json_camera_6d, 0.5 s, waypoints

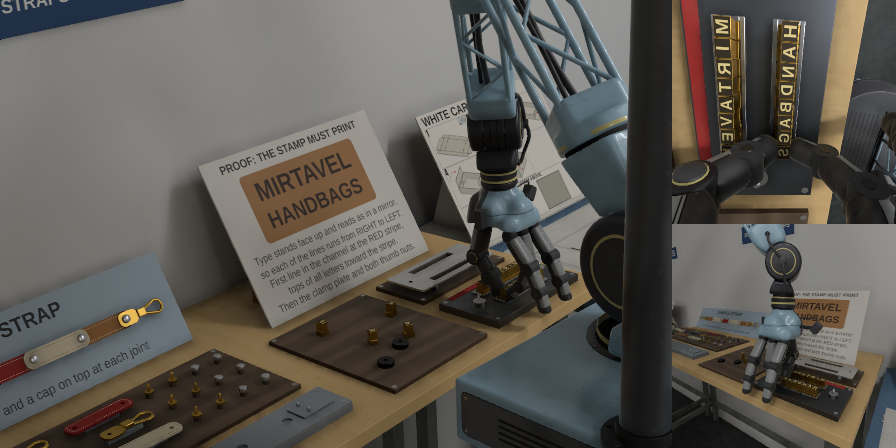R 285 103 1884, 11 94 31, 73 14 -67, 6, tips 0 -17 175, 30 95 176, 0 13 177, -30 95 176. Base. Camera 809, -6 -93 -35
{"arm": {"position": [0.285, 0.103, 1.884], "rotation": [0.678, -0.299, 0.671, 0.727, 0.142, -0.672], "gripper": 0.006, "thumb": [0.000, -0.017, 0.175], "index": [0.030, 0.095, 0.176], "middle": [0.000, 0.013, 0.177], "ring": [-0.030, 0.095, 0.176]}, "base": [0.000, 0.000, 0.000]}

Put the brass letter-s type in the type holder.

{"arm": {"position": [0.285, 0.103, 1.884], "rotation": [0.678, -0.300, 0.671, 0.727, 0.143, -0.671], "gripper": 0.017, "thumb": [0.000, -0.022, 0.175], "index": [0.030, 0.095, 0.177], "middle": [0.000, 0.019, 0.178], "ring": [-0.030, 0.094, 0.176]}, "base": [0.000, 0.000, 0.000]}
